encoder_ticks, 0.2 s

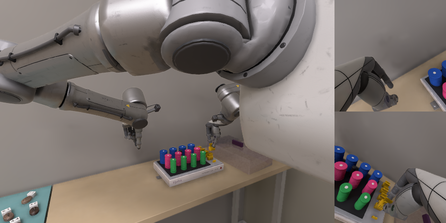R joints 67 55 -84 119 -149 75 -83, 544 -161 129, 5 0 -100, 99 -9 5, 0, tips 17 39 134, 17 62 135, 7 49 68, -11 47 61. L joints 64 60 -90 120 28 -62 100, 620 179 166, -1 -9 -100, -100 -4 1, 7, tips 16 -34 134, 17 -68 135, 7 -47 80, -11 -43 71. Torso joints 825. Base. Camera -109 379 466, 88 -42 -21, -43 -90 -2
2805,2668,1092,3405,353,2905,1101,0,17,39,134,17,62,135,7,49,68,-11,47,61,2780,2731,1020,3409,2365,1348,3182,7,16,-34,134,17,-68,135,7,-47,80,-11,-43,71,825,0,0,2048

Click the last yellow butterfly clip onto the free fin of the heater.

2784,2679,1073,3411,323,2866,1085,0,17,50,131,19,52,132,7,48,68,-11,46,61,2780,2731,1020,3407,2365,1349,3181,7,16,-34,134,17,-67,135,7,-47,80,-11,-43,71,825,0,0,2048
